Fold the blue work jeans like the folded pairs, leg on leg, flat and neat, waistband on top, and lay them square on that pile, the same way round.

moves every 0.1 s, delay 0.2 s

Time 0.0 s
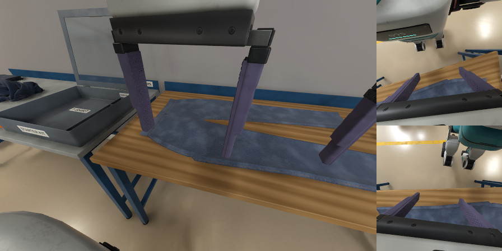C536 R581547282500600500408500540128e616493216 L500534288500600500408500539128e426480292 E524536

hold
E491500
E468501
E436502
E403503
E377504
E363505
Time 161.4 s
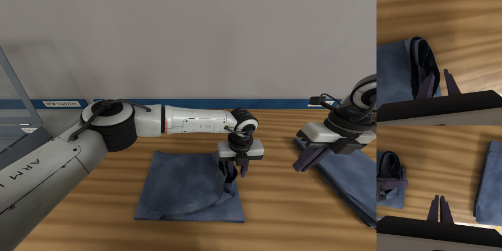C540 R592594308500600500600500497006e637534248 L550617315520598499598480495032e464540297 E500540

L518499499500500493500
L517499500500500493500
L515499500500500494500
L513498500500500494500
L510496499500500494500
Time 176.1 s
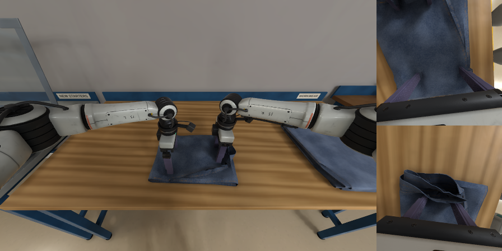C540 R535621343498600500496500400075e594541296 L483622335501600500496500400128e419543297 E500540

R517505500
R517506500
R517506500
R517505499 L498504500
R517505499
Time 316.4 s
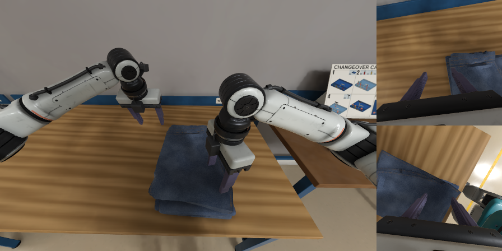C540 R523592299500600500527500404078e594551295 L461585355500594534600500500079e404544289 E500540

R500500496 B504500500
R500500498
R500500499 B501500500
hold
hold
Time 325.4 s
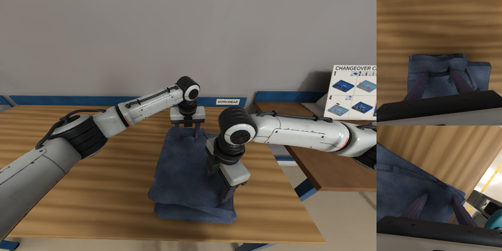C540 R525608298500600500535500406080e600549293 L499608355499598518600500509070e440551299 E500540

L500503501
L501503501500501500500
L502503501500502500500
L503502501499503501500
L505503501499503501500
L506503501500503500500
L507502501500503500500
L506502500500503500500
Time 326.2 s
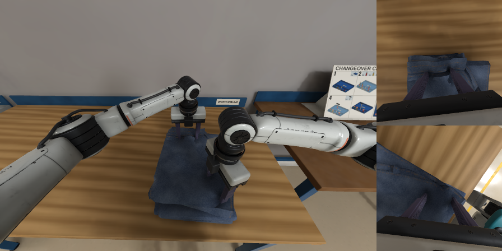C540 R525608298500600500535500406080e600549293 L500608356499599517600500506070e442551299 E500540

L506503500500503500500
L505503500500503500500
L505503500
hold
L503503500500501499500
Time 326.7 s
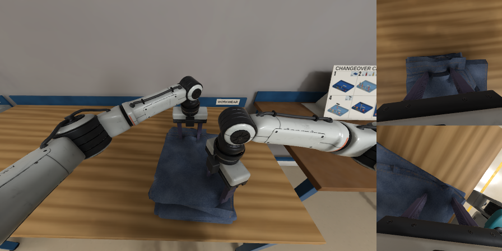C540 R525608298500600500535500406080e600549293 L502608356499599517600501501070e443550299 E500540

hold
hold
hold
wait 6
R501499501 L503500500
R501496501 L503496500
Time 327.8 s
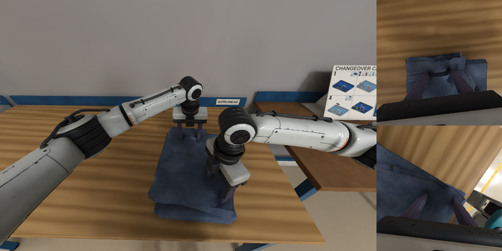C540 R525608298500600500535500406080e600549293 L502608356500598517600500501070e443551299 E500540

R501491501 L504491500
R501487501 L503487500
R501483501 L502483500
R500481501 L501481500
R500482500 L500482500
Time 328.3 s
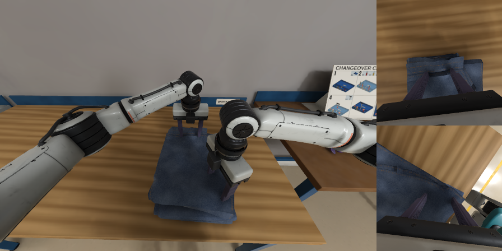C540 R525603298500600500535500406080e599547293 L502603356500599517600500500070e443549299 E500540

R500485499 L500485500
R500489500 L500489500
R500492500 L500492500
hold
hold
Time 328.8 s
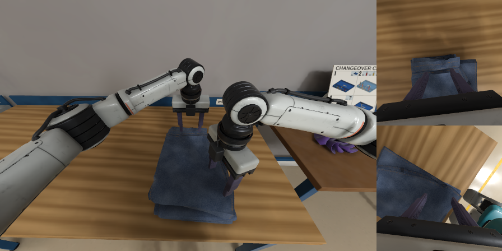C540 R525595298500600500535500406080e599542293 L503595356500598517600500500070e444544300 E500540

hold
hold
hold
L500501501
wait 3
L502501503501500500500
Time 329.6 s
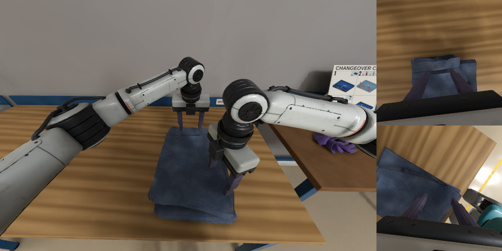C540 R525595298500600500535500406080e599542293 L503595356500599517600500500070e444544300 E500540

L503502508
L504503512502500500500
L504503514503500500500
L505505515504500500500
L504507515504500500485
L504510511
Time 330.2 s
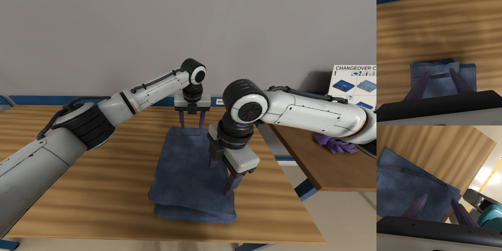C540 R525595298500600500535500406080e599542293 L504596361500598520600500500070e448544300 E500540

L502513506502500500500
L501514502
L500514501
L499513501
L499512501
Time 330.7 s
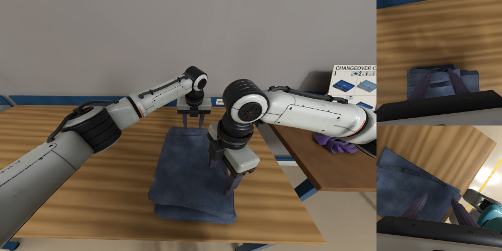C540 R525595298500600500535500406080e599542293 L506602366500597524600500500055e450546299 E500540

L500510501
L500508500
R500500500
hold
hold
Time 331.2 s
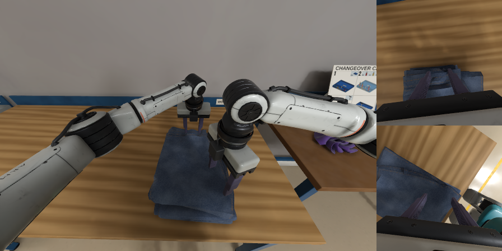C540 R525594298500600500535500406080e599542294 L506607366500597525600500500055e450549299 E500540

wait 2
L499502500
L499498500
L499493500
L499487499
L497481499
L494478498
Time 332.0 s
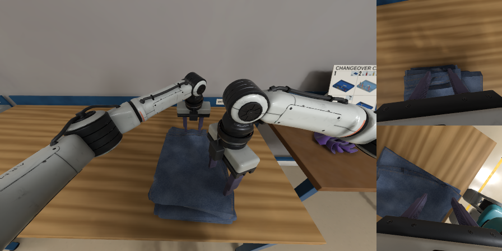C540 R525594298500600500535500406080e599542293 L505605366500597524600500500055e450548299 E500540

L487477496502501500500
L478477494505500500500
L471481492506500500500e458496500
L469485491504500500500
L473489492503500500500
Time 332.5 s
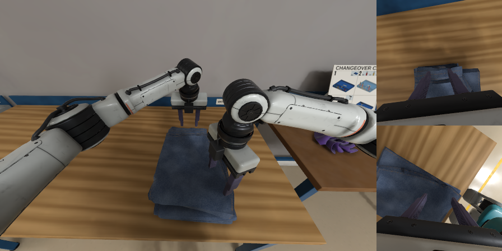C540 R525594298500600500535500406080e599542293 L499593364500596528600500500055e441544300 E500540

L480491493502500500500
L489496496
hold
hold
hold
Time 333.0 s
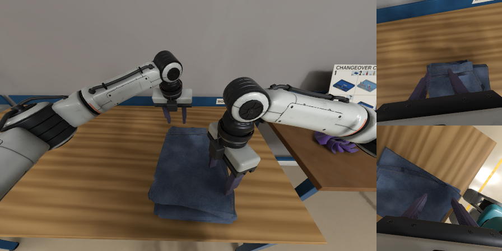C540 R525594298500600500535500406080e599541294 L487587360500594534600500500055e426543298 E500540

hold
R501497500e503493499 L494498498500499500500
R503494500e504487499 L488496496500497500500
R504492500e505487497 L482495494499496500500
R506491500e507488496 L479495493499496500500
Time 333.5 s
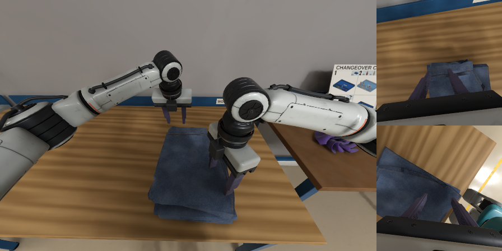C540 R525594298500600500535500406080e599541293 L486587360500594534600500500055e425543298 E500540

R508489500 L475493491499495500500
R510488500500500500513 L471492488498494500528
R514488500 L467492484498493500500
R518489500500500500521 L464494480497491500539
R523490500 L462495475496489499500e467489485
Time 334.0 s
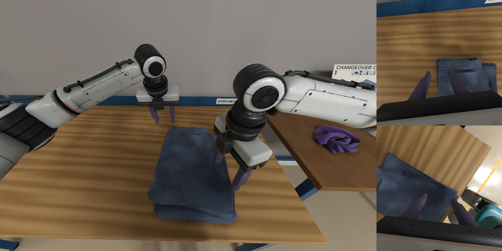C540 R529588298500600500535500406080e603534291 L474583355497595532600500509055e415542295 E500540

R527491500500500500509 L461496471496487499539e463483481
R531491499 L461496468496486499500
R533492500500500499507 L462498466495486499509
R535494500 L465499466495487499500
R535495500500500500506 L469498466496488499507
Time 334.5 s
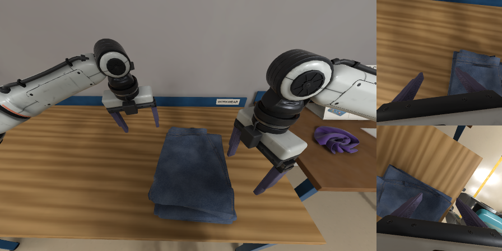C540 R543583299499600500535500406110e614534283 L453581340493596526595499530104e397539285 E500540

R533496500 L474499468496489499500
R530498500500500499503 L478500471496491499505
R526499500 L483500476497493499500
R522499500 L486500480497494500503
R518499500 L489500483498495500500
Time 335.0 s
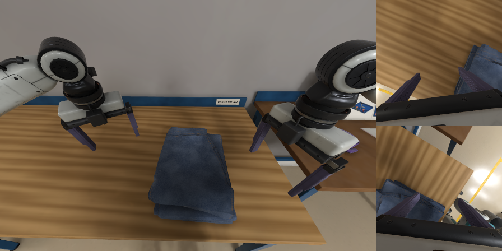C540 R561580299499600500535501406126e627535269 L438580322491598518587499550125e384540273 E500540

R515500500 L492500486498496500500
R509500500e502501494 L495500492e492476488
Re501499498
hold
hold
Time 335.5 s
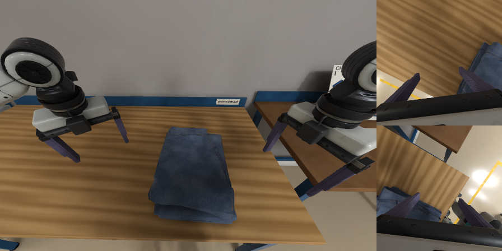C540 R570580299500600500535500406126e631535262 L433580314490598514582500557128e379535266 E500540

hold
hold
L500499500
hold
hold
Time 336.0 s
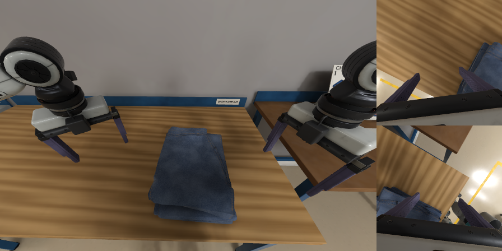C540 R570580299500600500535500406126e631535262 L432580314490599514582500557128e378533265 E500540

hold
hold
hold
hold
hold
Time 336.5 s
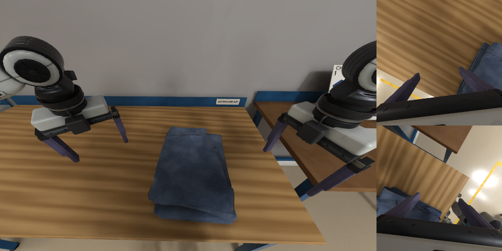C540 R570580299500600500535500406126e631535262 L432580314490599514582500557128e378533265 E500540

done
